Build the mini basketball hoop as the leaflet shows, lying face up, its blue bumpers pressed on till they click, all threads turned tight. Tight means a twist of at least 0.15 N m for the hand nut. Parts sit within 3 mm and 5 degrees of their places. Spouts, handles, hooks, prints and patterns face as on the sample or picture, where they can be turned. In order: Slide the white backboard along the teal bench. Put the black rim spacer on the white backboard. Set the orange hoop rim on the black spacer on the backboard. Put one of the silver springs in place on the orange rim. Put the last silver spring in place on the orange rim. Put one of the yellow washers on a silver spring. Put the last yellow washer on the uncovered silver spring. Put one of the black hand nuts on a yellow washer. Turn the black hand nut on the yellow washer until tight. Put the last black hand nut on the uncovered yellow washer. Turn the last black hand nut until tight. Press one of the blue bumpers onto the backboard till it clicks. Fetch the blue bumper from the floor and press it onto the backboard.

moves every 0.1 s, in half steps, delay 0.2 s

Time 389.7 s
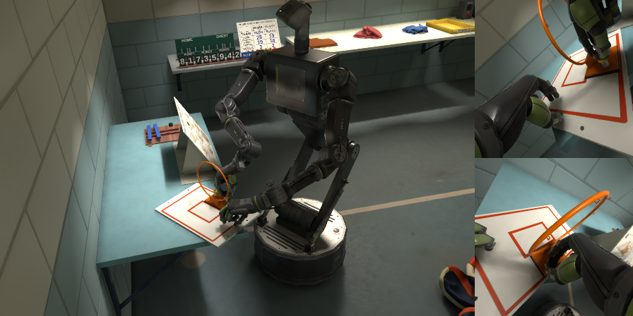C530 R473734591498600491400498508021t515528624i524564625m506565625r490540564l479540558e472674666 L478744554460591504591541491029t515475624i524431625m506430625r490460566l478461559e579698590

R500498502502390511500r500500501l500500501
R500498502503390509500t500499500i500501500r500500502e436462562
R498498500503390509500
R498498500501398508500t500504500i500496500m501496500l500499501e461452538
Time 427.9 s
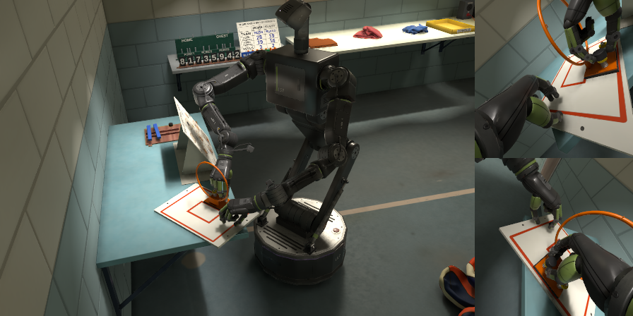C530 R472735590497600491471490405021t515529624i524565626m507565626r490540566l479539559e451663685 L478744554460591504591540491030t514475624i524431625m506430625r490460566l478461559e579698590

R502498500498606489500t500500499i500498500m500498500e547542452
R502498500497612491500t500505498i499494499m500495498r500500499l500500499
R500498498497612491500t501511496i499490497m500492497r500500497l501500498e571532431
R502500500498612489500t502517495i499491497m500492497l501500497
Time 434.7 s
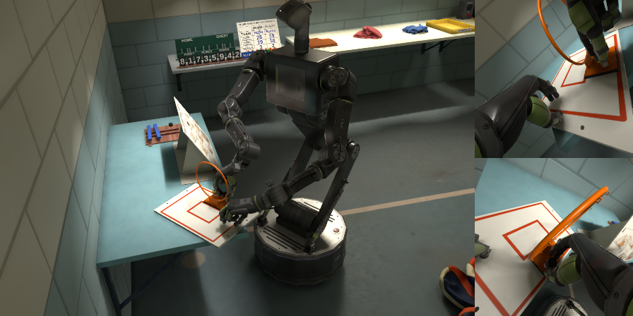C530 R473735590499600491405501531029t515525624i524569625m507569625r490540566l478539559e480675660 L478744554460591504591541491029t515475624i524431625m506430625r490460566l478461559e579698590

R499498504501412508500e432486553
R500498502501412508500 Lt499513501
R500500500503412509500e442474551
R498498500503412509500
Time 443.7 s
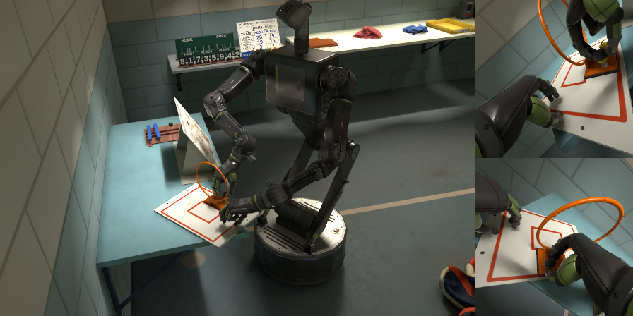C530 R472735591497600491411494455030t514525624i524569625m506569625r490540560l478540554e462671674 L478744554460591504591541491030t515475625i524431625m506430625r490460566l478461559e579698590

R498498500499414506500t500504500i500495500m500496500r500501503l500499503 Lt499513500
R498498500499456504500i500495500m500496500
R498498500500486500500i500495500m500496500
R500498500500496500500t500503500i499500500m500496500r500500501
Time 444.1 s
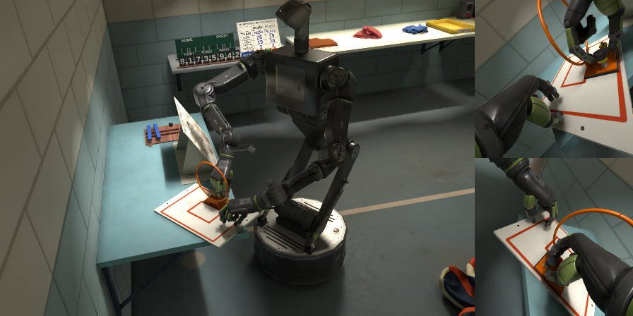C530 R472735591497600491469491405025t515527624i524567625m506567625r490540565l478539559e451663685 L478744554460591504591540491030t514475624i524431625m506430625r490460566l478461559e579698590

R502498500498522498500t500503500m500495500e505504495
R502498502499566494500t500503500m501500500 Lt500513502
R502500500498598489500t500503501m500501500e540542460
R502500500498610489500t501503499i500497499m500497499 Lt500512502
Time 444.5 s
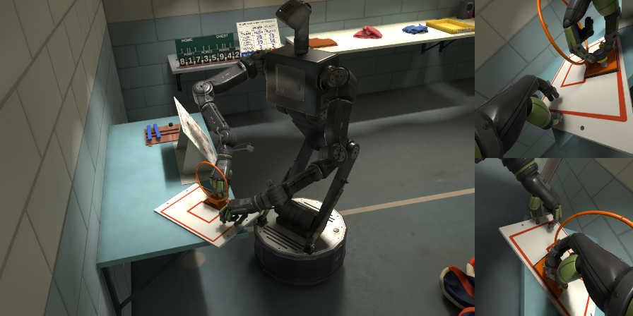C530 R472735591497600491466491406020t515530624i524566626m506564625r490540566l478539560e452663684 L478744554460591504591540491030t515475623i524431625m506430625r490460566l478461559e579698590

R502498500497612491500t502513496i499492498m499491497r500500498l501501498e564536436
R502498500497610491500t503523491i499487496m499487495r500500497
R500498498498610489500t504525490i498486496m499488495l501500497 Lt500512502
R499496496498612489500t506525490i498487496m500489495r500500497l501500497e590512429 Lt500512502
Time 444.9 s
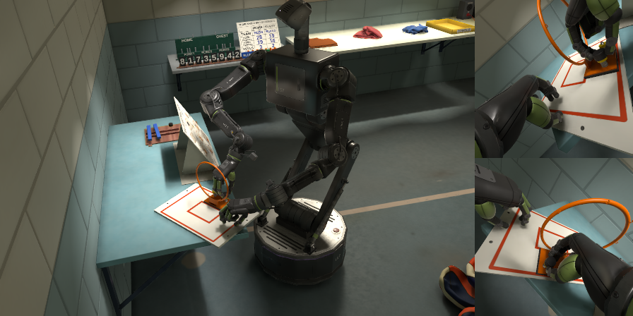C530 R472735591498600490406495465016t513532624i524565625m506562625r490540565l479539559e466673671 L478744554460591504591541491030t515475623i524431625m506430625r490460566l478461559e579698590

R498496498499588492500r500500497
R498496498501544496500t512524491r500500497l500500498
Rm500489495r500500497l500500498
hold
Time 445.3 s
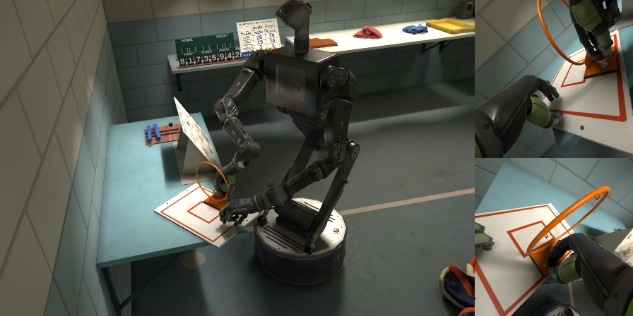C530 R473735591499600491405502531012t507534623i524562625m506560624r490540561l479540556e479675661 L478744554460591504591541491029t515475624i524431625m506430625r490460566l478461559e579698590

Rt514524491r500501497l500501498
R500494500t507512497i499494499m499494498r500500499l500500499 Lt501512502
Rt499500500i500499500m499500500r500500501l500500501
R498494500t499498500i500502500m500502500 Lt502513502
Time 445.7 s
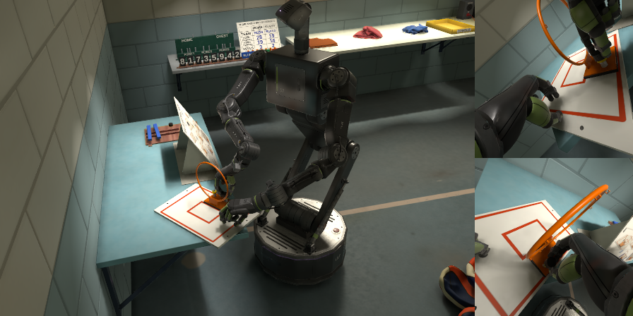C530 R473735591499600491406502533012t508534623i524562625m507560624r491541558l479540553e480675660 L478744554460591504591541491029t514475624i524431625m506430625r490460566l478461559e579698590

Rt500496500i500504500m500505500
Rt503492500i499507500m500508500r500500502l500500502
Rt507492501m500508500r500500503l500499502
Rt507494501i499502500m500505501r500500504l500499504
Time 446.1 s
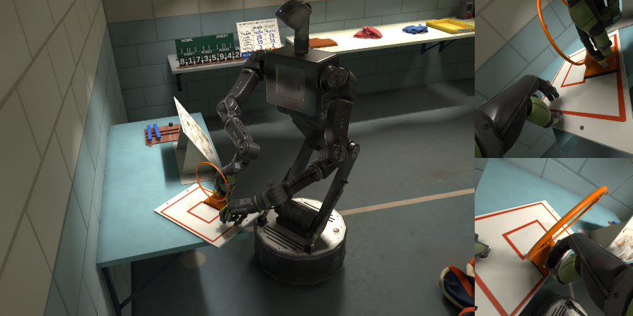C530 R473735591499600491406502533019t507530623i525565625m506563625r491540560l479540555e479674660 L478744554460591504591541491029t514475624i524431625m506430625r490460566l478461559e579698590

Rt505498501
Rt502500500
R500498502t501501500m500499500r499500502
R501486504l500500501
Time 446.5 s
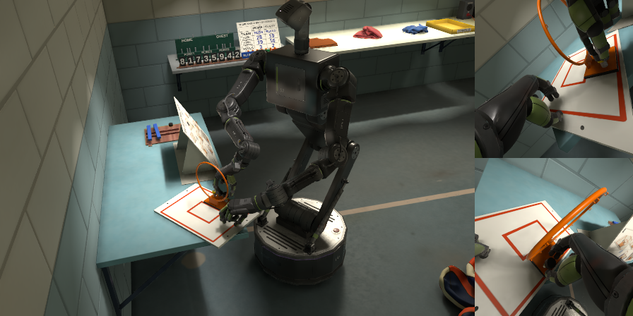C530 R473735591499600491406502533031t514524624i524569625m506570626r491540564l478539559e479674660 L478744554460591504591541491029t515475624i524431625m506430625r490460566l478461559e579698590

R501468508e482476501
R499460528r500500501e458472517
R499464565498496500500e435490543 Lt501514501
R488462577494488501500t500499500i500501500m500501500e421496567
